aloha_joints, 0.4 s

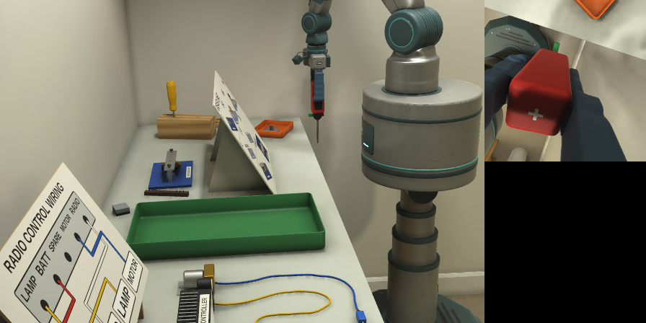R joints 50 27 135 -1 17 130, 275 -291 121, 1 -2 -100, 1 -100 2, 41. Torso joints 246. Base. Camera 548 1839 657, 0 -94 -34, -100 2 -5
[0.870, 0.475, 2.354, -0.011, 0.292, 2.267, 0.46, 0.246, 0.000, 0.000, 0.000]

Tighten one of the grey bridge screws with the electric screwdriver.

[0.877, 0.625, 2.331, 0.001, 0.190, 2.258, 0.35, 0.246, 0.000, 0.000, 0.000]
